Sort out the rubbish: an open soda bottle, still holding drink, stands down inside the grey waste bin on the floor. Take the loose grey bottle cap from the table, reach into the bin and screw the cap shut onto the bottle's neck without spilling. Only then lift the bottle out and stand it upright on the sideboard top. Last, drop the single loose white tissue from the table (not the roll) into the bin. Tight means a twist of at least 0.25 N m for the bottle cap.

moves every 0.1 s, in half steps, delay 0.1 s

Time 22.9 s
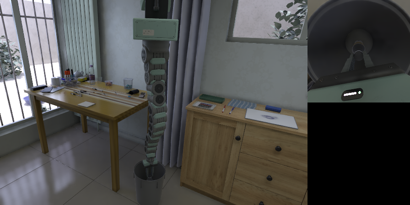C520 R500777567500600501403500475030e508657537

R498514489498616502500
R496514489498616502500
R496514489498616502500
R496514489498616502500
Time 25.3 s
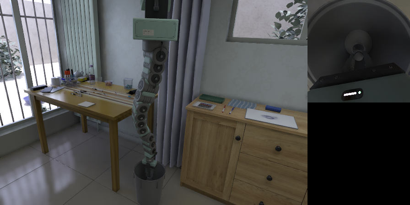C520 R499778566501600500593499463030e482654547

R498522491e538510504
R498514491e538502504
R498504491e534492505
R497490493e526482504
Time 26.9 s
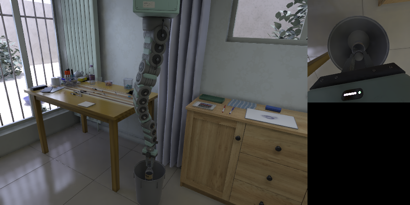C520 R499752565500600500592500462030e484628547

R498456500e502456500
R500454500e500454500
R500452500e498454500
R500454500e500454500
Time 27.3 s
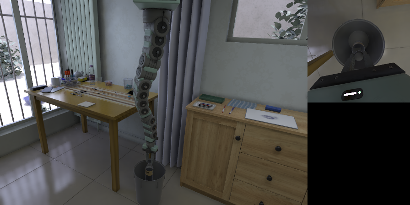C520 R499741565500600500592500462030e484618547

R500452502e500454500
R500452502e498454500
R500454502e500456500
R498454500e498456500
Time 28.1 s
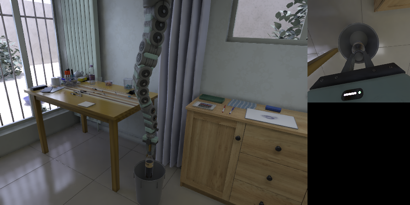C520 R499722565500600500592500462030e484599547

R500452502e498454500
R500454502e500456500
R500454500e498454500
R500454500e500456500
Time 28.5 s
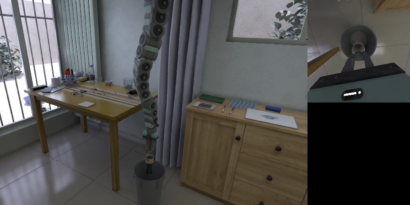C520 R499713565500600500592500462030e484589547

R500454500e500454500
R500452502e498454500
R500452500e496454499
R500454500e498456500
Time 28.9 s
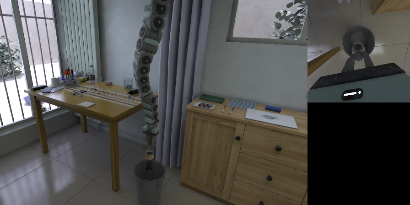C520 R499703565500600500592500462030e484580547

R500456500e500456500
R500456502e502456500
R500458502e505458503
R500464500e513460505
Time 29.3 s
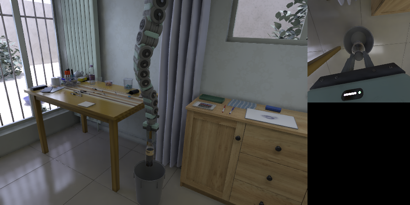C520 R499694565500600500592500462030e484570547

R502472500e509470504
R503480503e503484503
R498488500e498492500
R496492499e496498499
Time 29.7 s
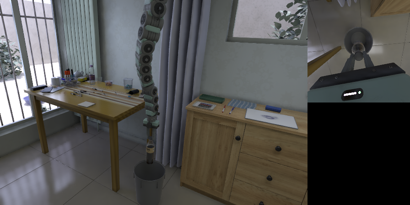C520 R500689565500600500592500462030e487564548

Re496500499
hold
hold
hold
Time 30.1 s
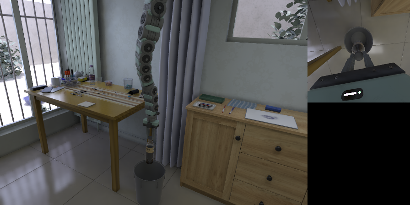C520 R499689565500600500592500462030e487563548

R518490494
R538480484e493498486
R568468472e497496475
R583460467498502500500e512494466
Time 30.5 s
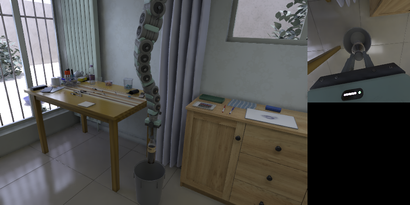C520 R504686563500600500592501461030e486563546

R595454461e525494460
R596452462e533492462
R596450462
R596450462
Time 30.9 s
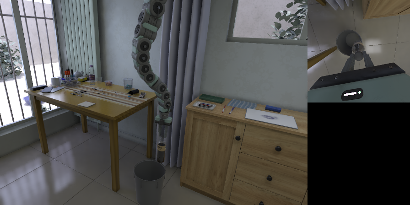C520 R521678556499600500592501461030e491561538

R596448466
R594446463
R594446463
R594444463
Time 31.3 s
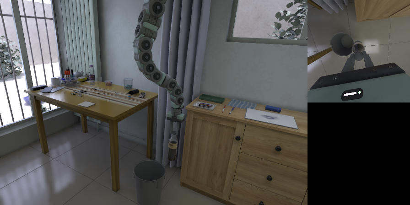C520 R543666547500600500592500461030e501559531

R594442465
R588442464
R591440467
R595438470
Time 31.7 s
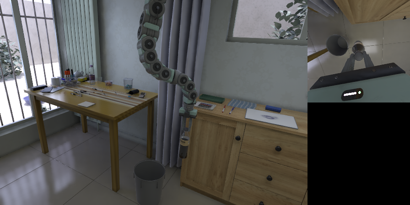C520 R562654540500600500592500461030e513556526

R593438469e575474476
R585438468
R588434470
R590432473
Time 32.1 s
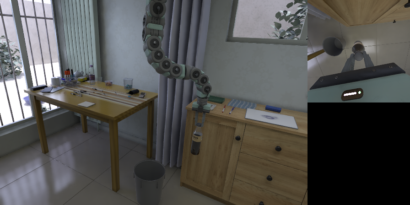C520 R582641534500600500592500461030e529551522

R588432474e578464480
R588428474500500500500e580460481
R585428476e579458487
R586426480
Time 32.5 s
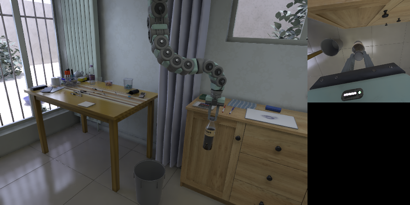C520 R600626528500600500592500461030e545544518

R583424484
R585420486
R583420487
R582418491
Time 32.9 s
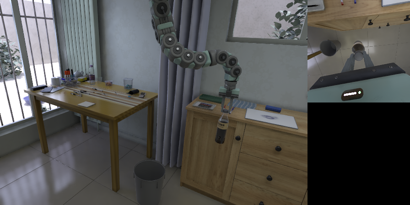C520 R617611524500600500592500461030e561534517

R580418497
R578418501
R578414507
R577412515
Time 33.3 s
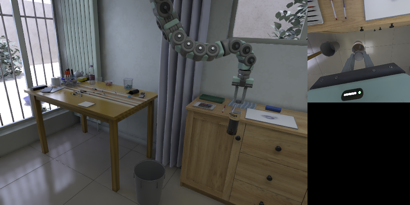C520 R634594524500600500592500461030e578522519

R570414526
R563416538
R559420556
R550426570e548404578
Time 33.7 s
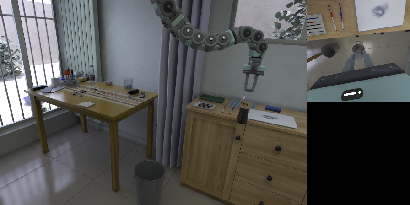C520 R648576530500600500592500461030e593508526

R540438587e535402600
R528446605e522406622
R519460619e512420632
R501484609e502448613
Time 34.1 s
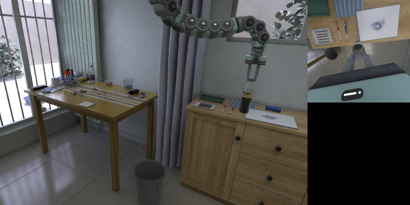C520 R656565549500600501592500461030e601490544

R495498581e497476577
R495500558
R496500526
R500498510
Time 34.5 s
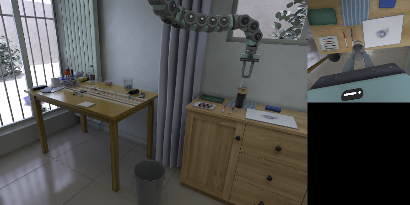C520 R655565564500600500592500461030e601483562

hold
hold
hold
hold
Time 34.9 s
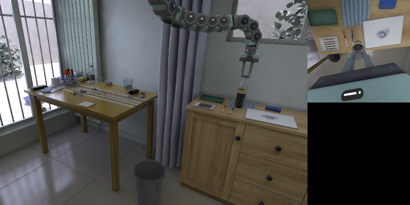C520 R655565565500600500592500461030e601484563

R500506500
R500518498
R500530498
R502536498
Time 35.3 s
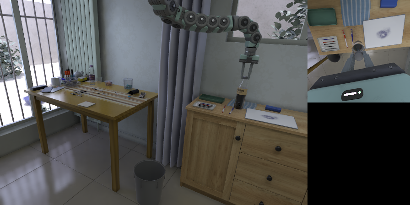C520 R655568565500600500592500461030e601484563

R500538498
R499534496
R500524500
R502516498
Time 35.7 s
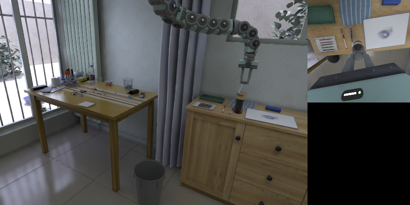C520 R655576564500600500592500461030e602488563

R502510500
R502506500
R502504500
R500504500
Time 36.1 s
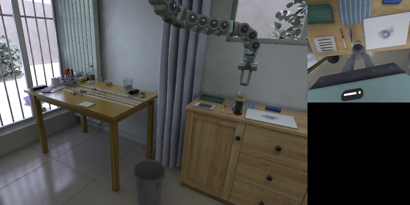C520 R655579564500600500592500461030e602489563

R500506500
hold
hold
hold
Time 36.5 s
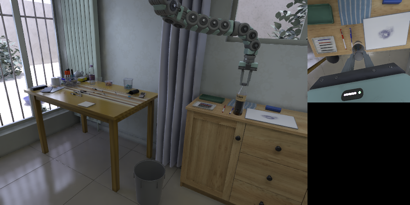C520 R655579564500600500592500461030e602489563

R498508500500500500525
hold
hold
hold
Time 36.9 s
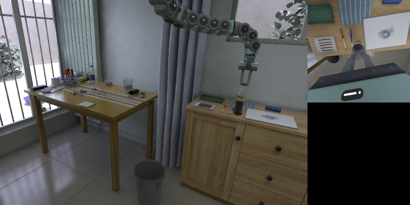C520 R655579564499600500592500461030e603489563

R500506502
hold
hold
hold
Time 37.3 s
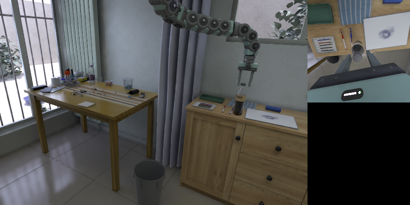C520 R655580564499600500592500461055e603489563

R500490500
R500472500e493492496
R500456502501496496500e481492494
R500448500502492490500e466494488
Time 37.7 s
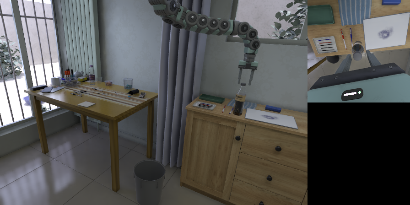C520 R655577564500600500592500461055e602488563

R496456501503488486500e457500482
R502462500501486484500e456502478
R508466500502488482500e461514455
R508470502502486482500e469528428
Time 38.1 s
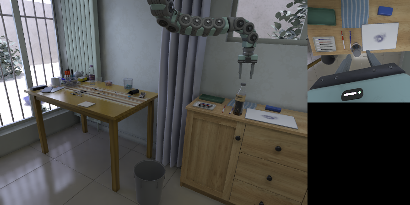C520 R655567565509600502594492468055e594488559

R500478502500482480500e469534409
R494486509501480478500e467534407
R492494508501478476500e466534411
R496498509502478474500e464534420
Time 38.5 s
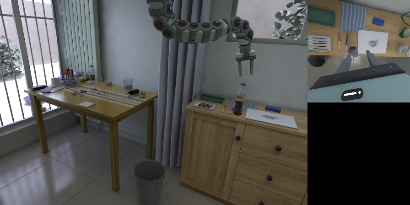C520 R656561566526596504595475482055e587494543

R494504509502478474500
R495504511502480474500
R494506507500488482500
hold
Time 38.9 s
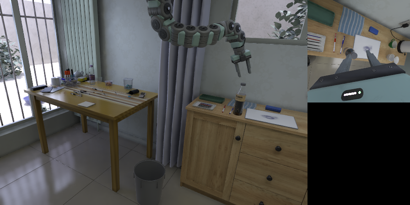C520 R654562568543590508590458496055e579499530

hold
hold
Re504520501
hold
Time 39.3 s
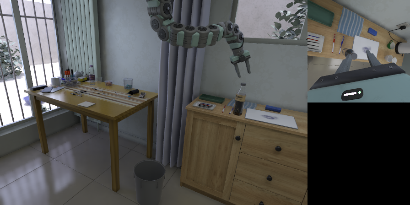C520 R654562568544589509590456496055e578500528

hold
hold
B501502500
B502505499
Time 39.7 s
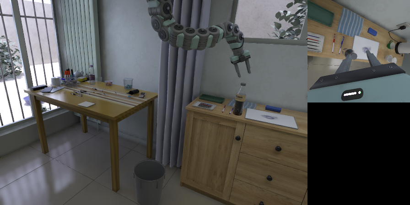C520 R654562568544589509590456496055e578503529

B504509499
B506512498
B507515498
B508518498
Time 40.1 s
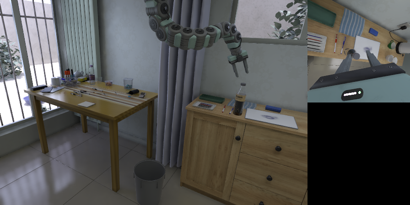C520 R650562570544589509590456496055e575503530

B510522497
B512525497
B513527496
B514530496
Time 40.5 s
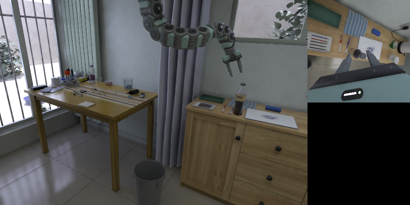C520 R641562573544589508590456495055e566503534

B516533496
B517536495
B518539495
B519542495
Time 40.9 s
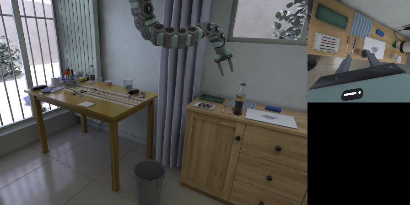C520 R629562578544589508590456494055e552503540

B521544494
B522547493
B523549493
B524551494
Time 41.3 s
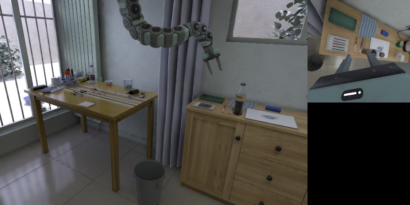C520 R612562585545589507589456492055e534503549

R500500500 B526553493
B527555493
B527557493
B527559492
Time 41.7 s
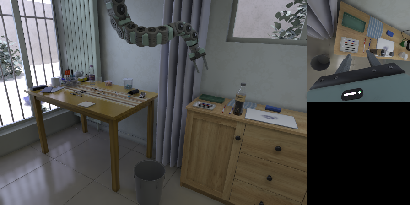C520 R587562596545589506589456490055e512503560

B529561492
B530562492
B530563492
B530564491
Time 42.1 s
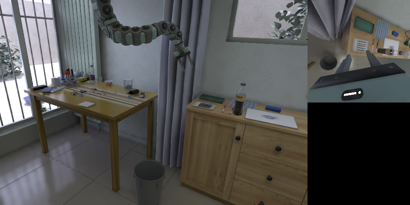C520 R563562607545589505589456488055e487503573

B531566491
B532567491
B532567491
B532567491
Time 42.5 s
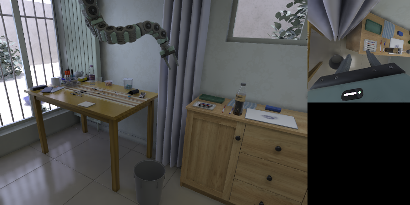C520 R537562620545589504589456486055e460503587

B532568491
B533569491
B533569491
B533569491
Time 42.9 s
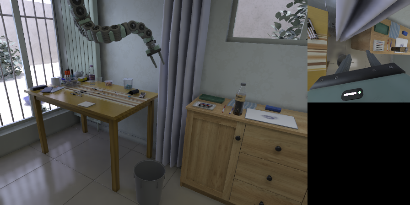C520 R510562634545589502588456483055e433503603

B532568491
B532568491
B532567491
B532567491
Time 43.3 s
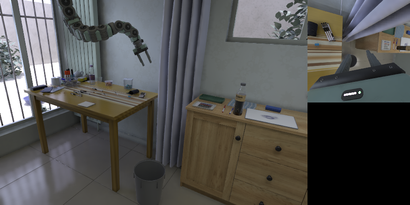C520 R488562647545589501588456481055e406503620

B532566492
B531565492
B530564492
B530563491
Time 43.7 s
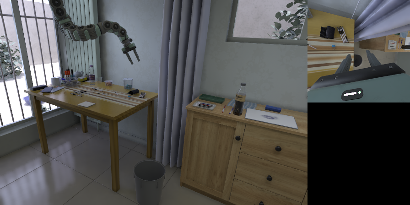C520 R460562664545589500587456478055e380503638

B529562491
B529560492
B528558493
B527556493
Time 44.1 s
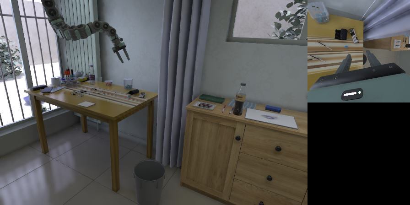C520 R437562678545589499587456476055e357503654

B525555493
B525553493
B524550493
B523548493
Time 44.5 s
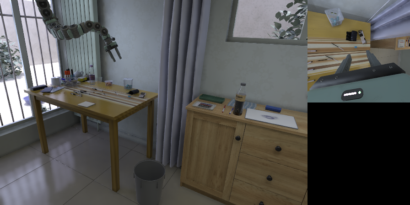C520 R417562692545589498586456474055e336503670

B521546494
B520543495
B519540495
B518538495
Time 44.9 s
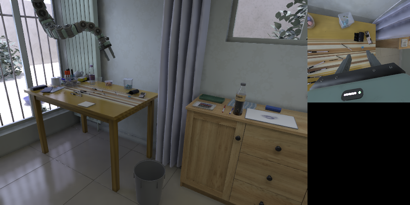C520 R401562703545589497586456473055e319503683

B517536495
B516533496
B514529496
B512526496
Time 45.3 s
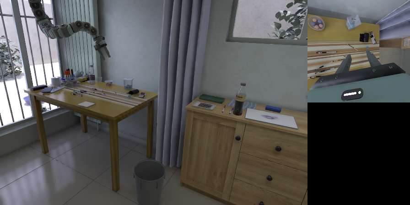C520 R389562712545589496585456472055e306503693

B508524497
B505521498
B504518498
B503515498
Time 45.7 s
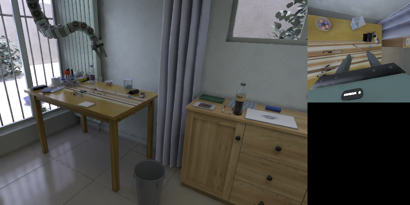C520 R380562716545589496585456471055e297503699

B502512498
B502508499
B501504499
hold
